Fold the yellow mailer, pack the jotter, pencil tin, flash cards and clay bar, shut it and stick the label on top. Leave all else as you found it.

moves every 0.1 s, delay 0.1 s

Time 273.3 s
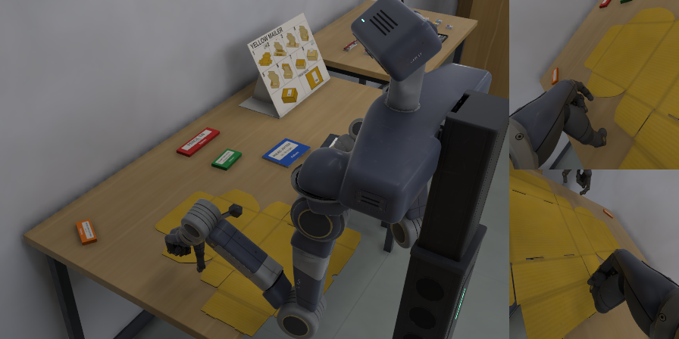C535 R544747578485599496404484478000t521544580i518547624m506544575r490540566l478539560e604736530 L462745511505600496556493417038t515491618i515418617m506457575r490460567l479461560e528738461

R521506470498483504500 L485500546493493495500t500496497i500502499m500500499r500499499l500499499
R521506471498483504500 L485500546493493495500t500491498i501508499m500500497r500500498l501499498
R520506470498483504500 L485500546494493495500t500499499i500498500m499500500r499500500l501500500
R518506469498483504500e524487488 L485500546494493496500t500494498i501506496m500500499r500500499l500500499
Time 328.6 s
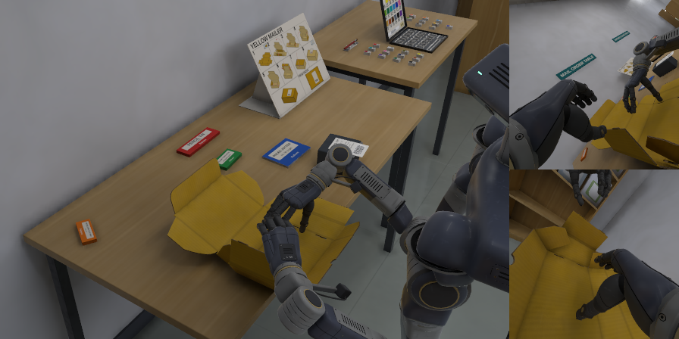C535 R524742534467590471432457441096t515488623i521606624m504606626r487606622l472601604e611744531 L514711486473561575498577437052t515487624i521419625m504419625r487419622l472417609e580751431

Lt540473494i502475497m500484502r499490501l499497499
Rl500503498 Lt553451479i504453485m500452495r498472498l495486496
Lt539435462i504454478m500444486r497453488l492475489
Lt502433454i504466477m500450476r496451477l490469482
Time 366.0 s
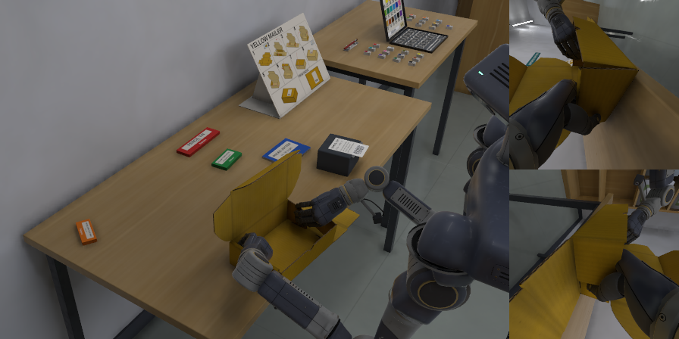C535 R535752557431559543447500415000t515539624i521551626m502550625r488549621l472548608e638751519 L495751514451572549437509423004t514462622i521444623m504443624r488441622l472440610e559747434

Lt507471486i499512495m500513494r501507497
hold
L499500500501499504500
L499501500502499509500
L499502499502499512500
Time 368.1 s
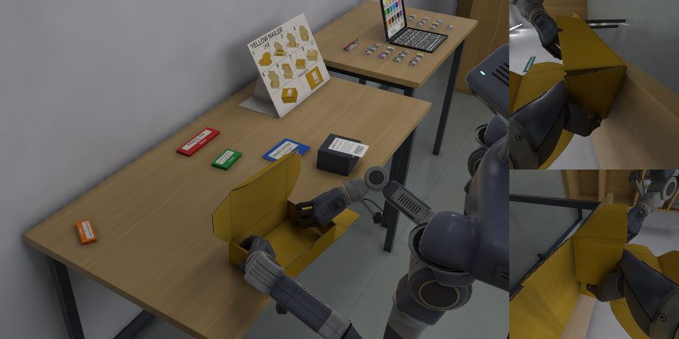C535 R535752558432559543447500415000t515539624i522550626m508550625r488549621l473548608e637751519 L495752514438562548437498422016t514467623i520437624m504436625r487436622l472437609e565749433

Lt500504501
Ri497476488m501490494l502499500 Lt500502501
hold
hold
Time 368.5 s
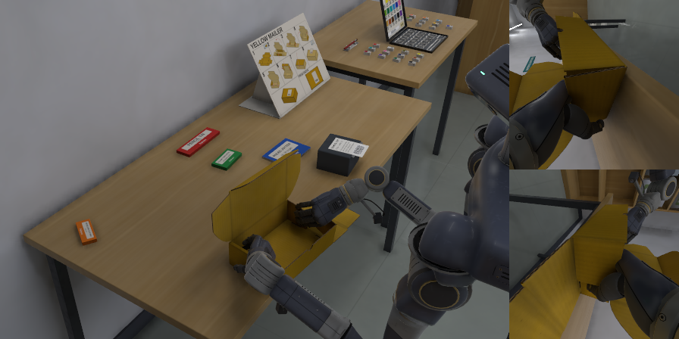C535 R535752558432559543447500415000t515539624i521551626m504550626r487550621l472549608e637751519 L495752514438562548437498422030t515476624i521431625m504430625r487430622l472428609e565749433

Rm499492495 Li500499500
L498509499t500506500i500494500m500494500r500494500l500494500
L499501499502501503500t500514500i500486500m500486500r500487500l500486500
L500492498501501501500t500522500i500479500m500479500r501483501l501484500
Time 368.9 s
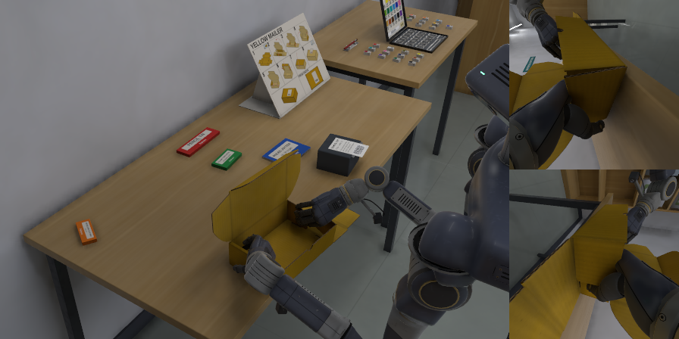C535 R535752558432559543447500415000t515539624i522551626m505550625r488550621l473548608e638751519 L495752514439563548437498422037t515479625i521427625m504427625r487427622l472424609e565749433

L503486498500501500500t500521500i500480500m500480500r501482500l501485498
L508485497496501497500r500486499
L513488498492500493500l500493497
L515492497488499490500
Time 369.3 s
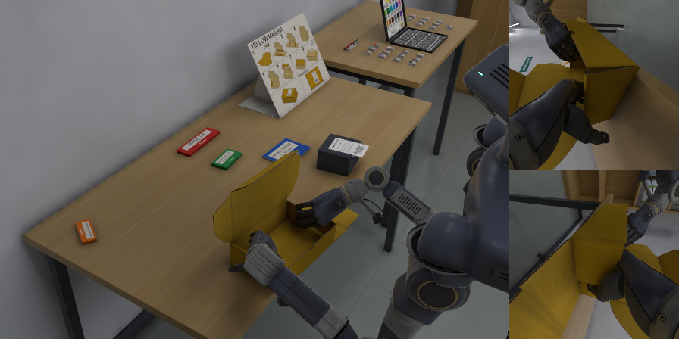C535 R535752557431559543447500415000t515539624i522551626m505550625r488550621l473548608e638751519 L497748513442568545436497423082t515502625i521405625m504405626r488406622l473407608e562748434

L515494497486499490500
L515494497486499489500
L515495496487499489500
L514496497488499491500
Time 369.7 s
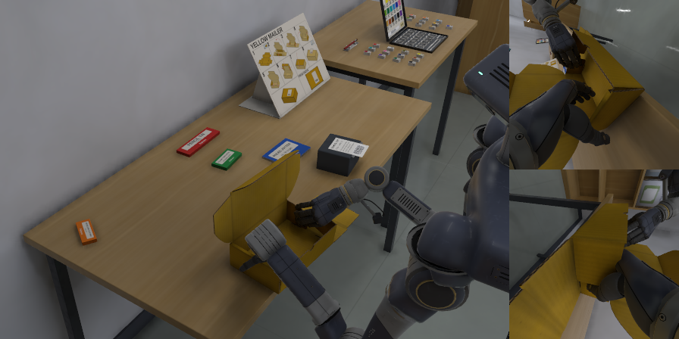C535 R535752557431559543447500415000t515539624i522551626m505550625r487550621l473548608e638751519 L504745511454584528437492423083t515503625i521404625m504404625r487404621l473405607e554745437

L508497498493499495500
L502498499498500498500
hold
L500500500
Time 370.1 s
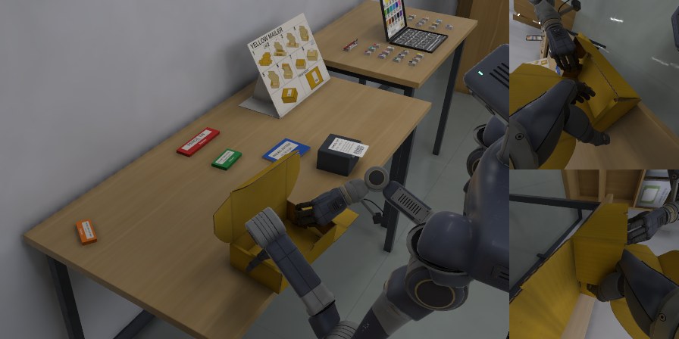C535 R535752557431559543447500415000t515539624i522551626m505550625r487550621l473548608e638751519 L507745510460589520437489423083t515503625i521404625m504404625r487404621l473405607e549742440

hold
hold
Rt500533483m500491495r501497499l501499500 L500501500
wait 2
L499512501500499500500
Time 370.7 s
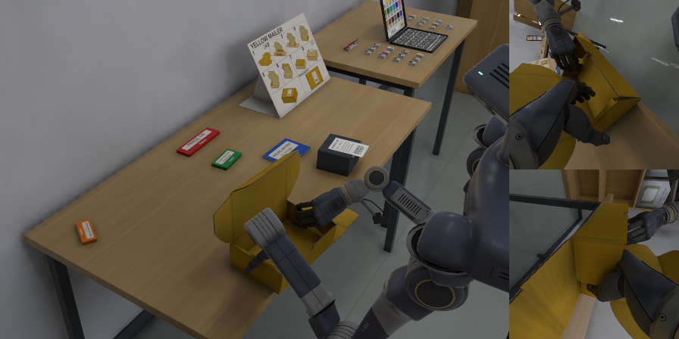C535 R535752557431559543447500415000t515539624i522551626m503550625r488550621l473548609e638751519 L507745510460589521436489424083t515503625i521404625m504404625r487404621l473405607e549742440

L497522502500498500500
L497521503
L498516503
L500513504
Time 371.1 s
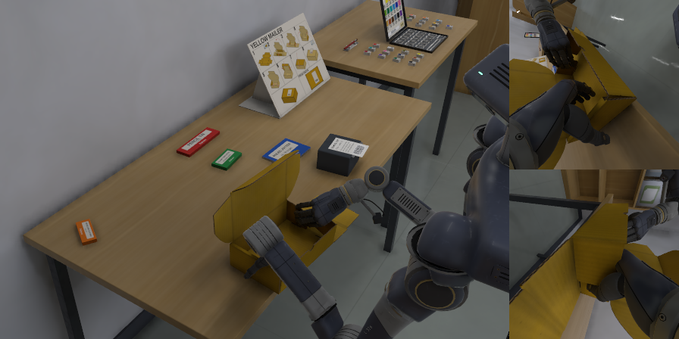C535 R535752557431559543447500415000t515539624i522551626m503550625r488550621l472548609e638751519 L506752511460590520438489422083t515503625i521404625m504404625r487404621l473405607e552744439

L500511504
L500509502
L500508501t501499500
hold
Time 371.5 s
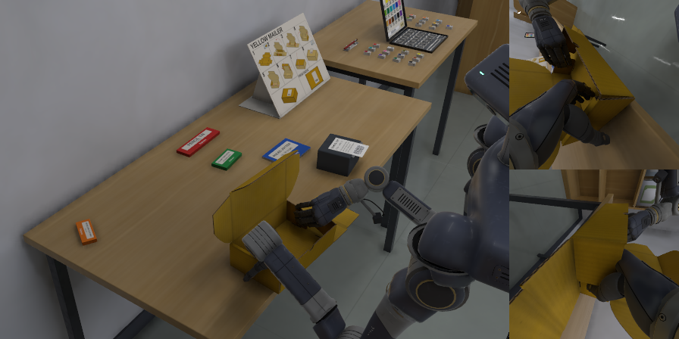C535 R535752557431559543447500415000t515539624i522551626m503550625r488550621l472548609e638751519 L505755512460589521438491422083t514503624i520405625m504404625r487404621l473405607e553744439

Li501498500
Rt499526488i497481491m501493496l501499499
Rt499509497i499493498m501498499r500499500l500499500 Li502497500
Rt500499500i500501500m500501500r500501500l500501500
Rt500498500i500502500m500502500r500503500l499502500
Rt500498500i500505501m499504500r500504500l500504500
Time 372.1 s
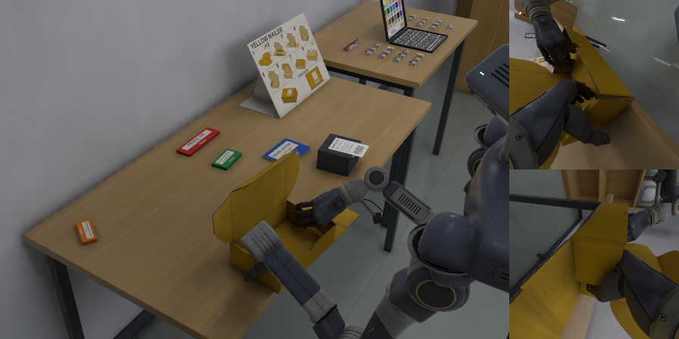C535 R535752557431559543447500415000t515536624i522551626m503550625r488550622l472548609e638751519 L506755512461590521437491423082t515502624i520405625m504404625r487404621l473405607e553744439

Rt499498499i500505500m500505500r500505500l500505500 Li502496500
Rt499490499i500517500m500512500r500511500l500515501
Rt500488499i500520499m501512500 Li503496500
Rt500493500i500513499r500509500
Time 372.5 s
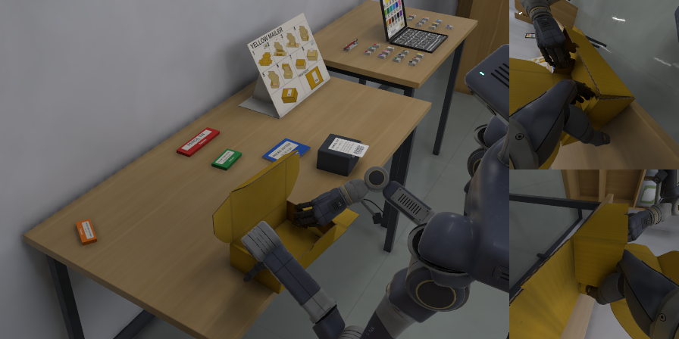C535 R535752557431559543447500415009t515532624i521555627m503557625r488556621l472555609e638751519 L505755512461589521437491423082t515502624i520406626m504404625r487404621l473405607e553744439

Rt500501501i500504499r500505500l501506500 Li503495499
Ri500498500
Rl501503500
R500502499 Li503495499
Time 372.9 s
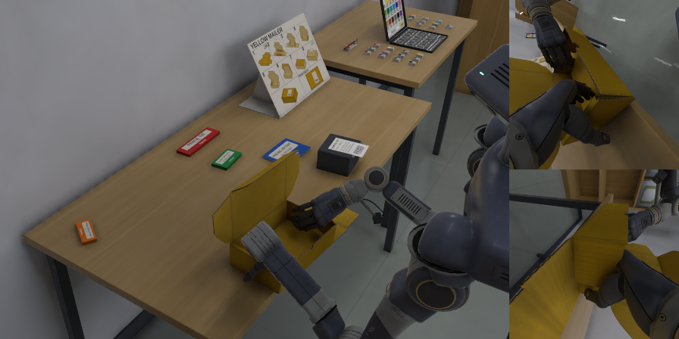C535 R535752557431559543447500415025t515526624i521567625m504566625r488565621l472567609e638751519 L505755512461589522438491422082t515502624i521405626m504404625r487404621l473405607e553744439

R500492499
R500480499 Li503494499
R500472500 Ll499498499
R500472500
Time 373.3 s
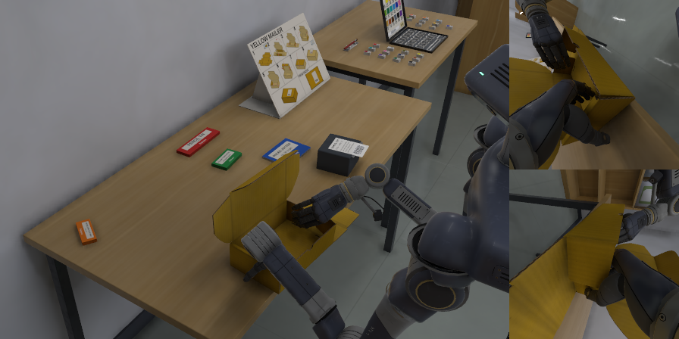C535 R535748557431558543447500415023t515528625i521566625m504566625r488566621l473568609e636751520 L505755512461589521438491422083t515502624i521405626m504404625r487404621l473405607e553744439

R500473500
R501474501
R501484501
R500495501 Li503494499
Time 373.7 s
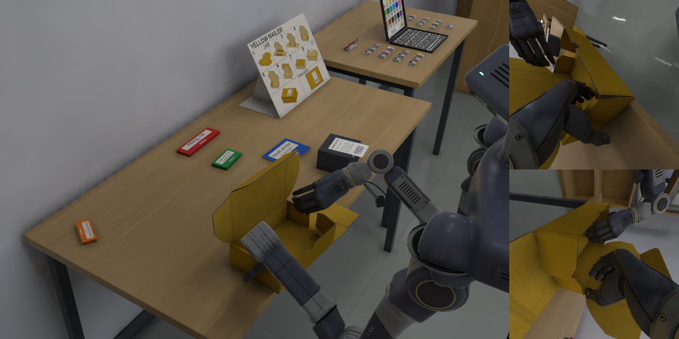C535 R535736557430558543448500415023t515528625i521566625m504566625r488566621l473568609e631750525 L505755512461589522438491422083t515502624i521405626m504404625r487404621l473406607e553744439

hold
hold
R505499499493501499500t500496500i500504500m500504500r500504500l500504500 Li503493499
R510498498486501497500t500488500i500512500m500512500r500511500l500512500 Lt500499500
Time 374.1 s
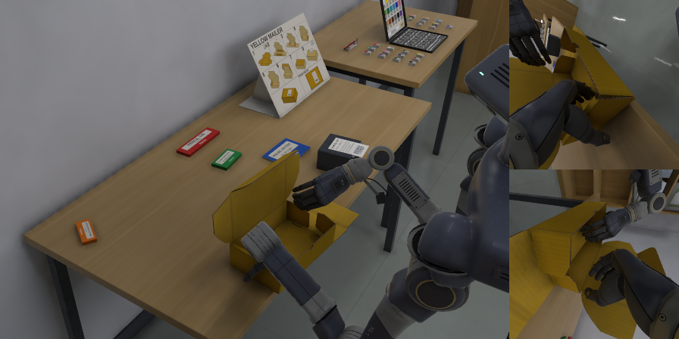C535 R535735557431559542447499415023t515528625i521566625m504566625r488566621l473568609e630750526 L505755512461589522438491422083t515502624i521405626m504404625r487404621l473406607e553744439

R512497498483501496500t500486500i500514500m500514500r500514500l500513500
R512497499483501496500l500510499
R512498499483501497500 Li502493498
R512498498484501497500
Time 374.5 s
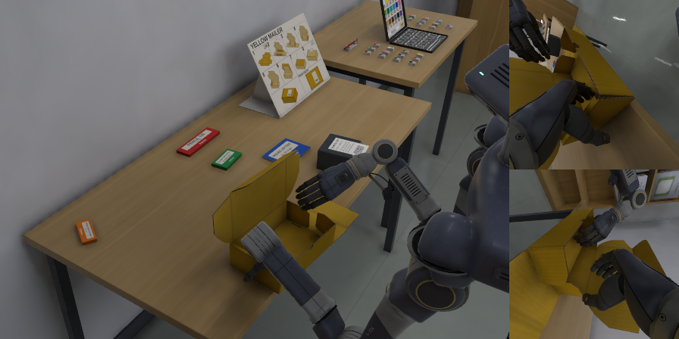C535 R540734556435570529445483418050t515515625i521579625m504579625r488579622l473581609e629749528 L505755512461589522438491422082t515502624i521404626m504404625r487404621l473406607e553744439

R512498498484501496500 Lt499500500
R511499499484501496500
R508508499488501497500 Lt500501500
R504519498492501498500
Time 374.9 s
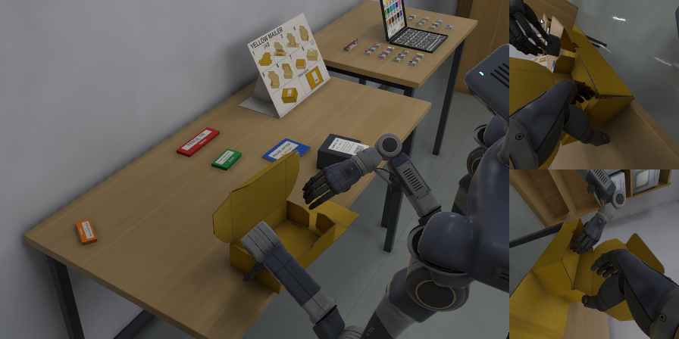C535 R545733554439579511443467425052t515513625i521580625m504581625r488580621l472583609e628749529 L505755512461589521438491422083t515502624i521404625m504404625r487404621l473406607e553744439

R500525497
R497526495
R493517490
R489506487 Li503493499
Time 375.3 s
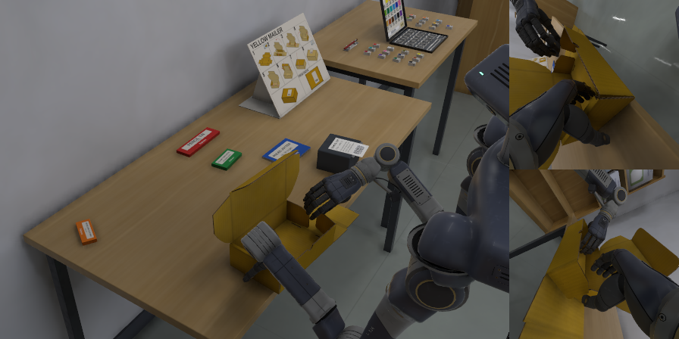C535 R545743552441580506442462428052t515513625i521580625m504581625r488580621l472583609e632750524 L505755512461589521438491422084t515503624i521404625m504404625r487404621l473406607e553744439

R487501485
R488501486
R494501492 Lt500499501i503494500
R499500498
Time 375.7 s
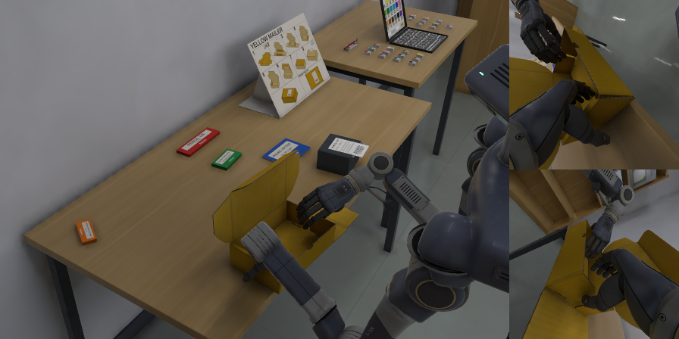C535 R540745546441580506442463428052t515513625i521581625m504581625r488580621l472583609e633750523 L505755512461589521438491422084t515503624i521404625m504404625r487404621l473406607e553744439

Lt500499500
Lt500499500i501497500r500502500l499499500
Lt500494501i500505501m500502500r500504500l499501500
R502498501 Li500506501
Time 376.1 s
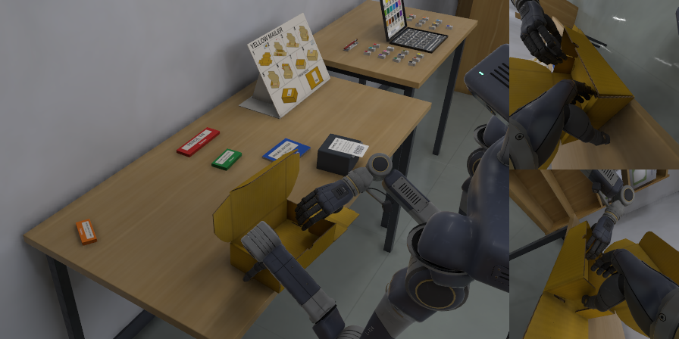C535 R540745546441580506442463428052t514513625i521581625m504581625r488580621l472583609e633750523 L505755512461589521438491422085t515502625i521399625m504404625r487404621l473406607e553744439

R511490512
R520481524 Li501506501
R524474530
R525471530499500501500
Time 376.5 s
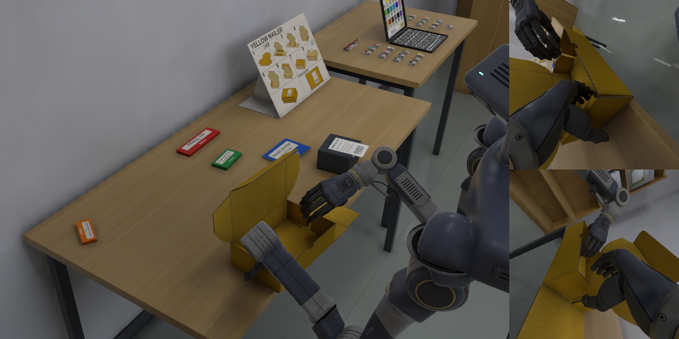C535 R544741551441580506442463428052t515513625i521581625m504581625r488580621l472583609e632750525 L505755512461590521437491423081t514499625i520399625m504406625r487408621l472407607e553744439

R525478524496503503500
R525488519493505506500
R525497515491507509500
R524502512489508511500
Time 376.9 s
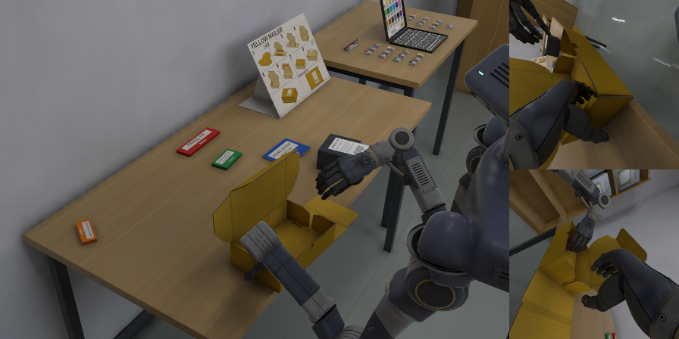C535 R555731562437577504441455433052t515513625i521581625m504581625r488580621l472583609e629749529 L505755512461590521437491423081t514499625i520399625m504406625r487408621l472407607e553744439

R524503511488508511500
R524504511489508511500
R524504511489509511500
R524504511488509511500
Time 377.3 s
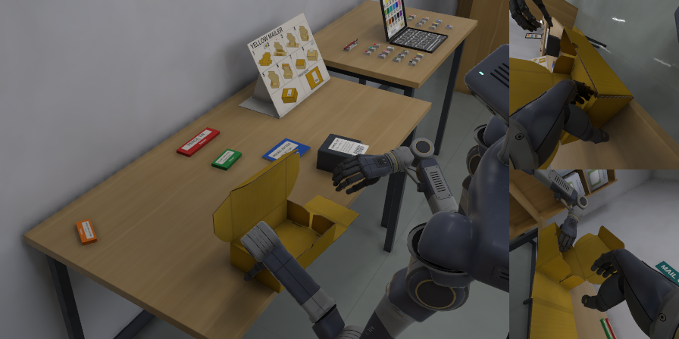C535 R565732567425566500443435450052t515513625i521581625m504581625r488580621l472583609e635751521 L505755512461590521437491423081t514499625i520399625m504406625r487408621l472407607e553744439

R524504511488508511500
R524504510489508511500
R524504510489508511500
R523505510489508510500
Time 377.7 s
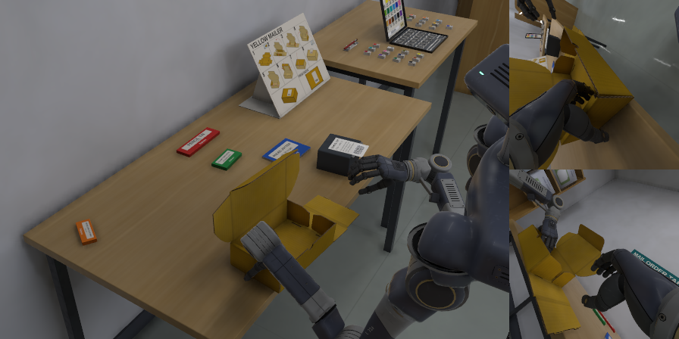C535 R576733572415552500450418470052t515513625i521581625m504581625r488580621l472583609e639751513 L505755512461590521437491423081t514499625i520399625m504406625r487408621l472407607e553744439

R518513506491506508500
R513524501494504506500
R507535496497502503500
R501541493
